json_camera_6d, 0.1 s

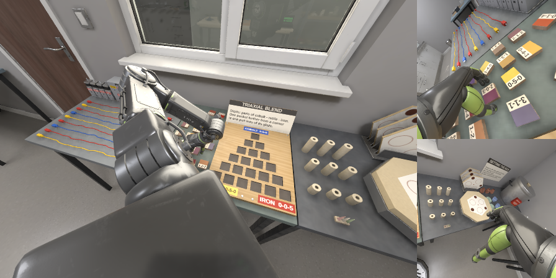R 445 86 81, 0 66 75, 89 -35 31, 96, tips 15 -12 123, 21 106 124, 4 106 125, -13 107 122, -28 104 102. L -70 55 723, -1 66 75, 95 25 -20, 59, tips 15 -10 124, 24 -84 125, 6 -84 125, -10 -40 66, -22 -39 60. Base. Head 63 49. Camera 596, 0 -66 -75
{"right": {"position": [0.445, 0.086, 0.081], "rotation": [-0.462, -0.667, 0.585, 0.887, -0.345, 0.306], "gripper": 0.096, "thumb": [0.015, -0.012, 0.123], "index": [0.021, 0.106, 0.124], "middle": [0.004, 0.106, 0.125], "ring": [-0.013, 0.107, 0.122], "little": [-0.028, 0.104, 0.102]}, "left": {"position": [-0.070, 0.055, 0.723], "rotation": [0.317, -0.714, 0.625, 0.949, 0.246, -0.199], "gripper": 0.059, "thumb": [0.015, -0.010, 0.124], "index": [0.024, -0.084, 0.125], "middle": [0.006, -0.084, 0.125], "ring": [-0.010, -0.040, 0.066], "little": [-0.022, -0.039, 0.060]}, "base": [0.000, 0.000, 0.000], "head": [1.091, 0.850]}

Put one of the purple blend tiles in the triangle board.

{"right": {"position": [0.445, 0.086, 0.081], "rotation": [-0.461, -0.667, 0.585, 0.887, -0.345, 0.306], "gripper": 0.096, "thumb": [0.015, -0.012, 0.123], "index": [0.021, 0.106, 0.124], "middle": [0.004, 0.106, 0.125], "ring": [-0.013, 0.107, 0.122], "little": [-0.028, 0.104, 0.102]}, "left": {"position": [-0.070, 0.054, 0.721], "rotation": [0.325, -0.709, 0.626, 0.946, 0.257, -0.200], "gripper": 0.059, "thumb": [0.015, -0.010, 0.124], "index": [0.024, -0.084, 0.125], "middle": [0.006, -0.083, 0.125], "ring": [-0.010, -0.040, 0.067], "little": [-0.021, -0.038, 0.059]}, "base": [0.000, 0.000, 0.000], "head": [1.088, 0.850]}
